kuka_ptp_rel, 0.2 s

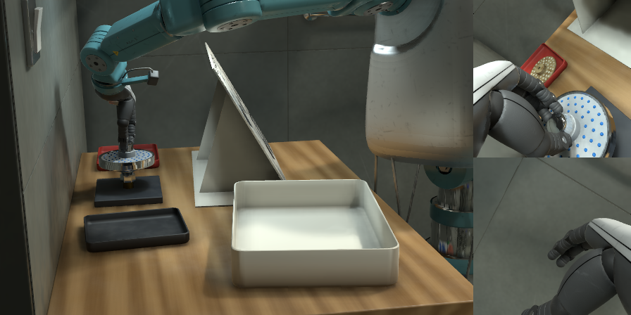R joints -15 28 -26 131 -45 -58 78, 402 -229 50, 54 1 -84, 78 -38 50, 70, tips 15 4 125, 21 89 125, 4 90 125. L joints 69 90 -83 80 131 -50 -69, 412 541 109, 0 0 -100, -78 63 0, 24, tips 13 -27 124, 22 -67 125, 4 -66 125. Torso joints 330. Base. Camera -837 1308 465, 74 -62 -26, -65 -76 -2

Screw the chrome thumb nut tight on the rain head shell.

R: PTP_REL {A1 0.06, A2 -0.04, A3 -0.04, A4 -0.02, A5 0.00, A6 -0.04, A7 -0.05}
R: GRIP(69.7)
L: PTP_REL {A1 -1.11, A2 2.49, A3 0.15, A4 5.64, A5 -6.29, A6 7.44, A7 13.94}
L: GRIP(26.8)
L: SET_thumb({thumb_x -0.4, thumb_y 1.9, thumb_z 0.2})
L: SET_index({index_x 0.2, index_y -2.1, index_z 0.1})
L: SET_middle({middle_x -0.2, middle_y -2.3, middle_z 0.2})
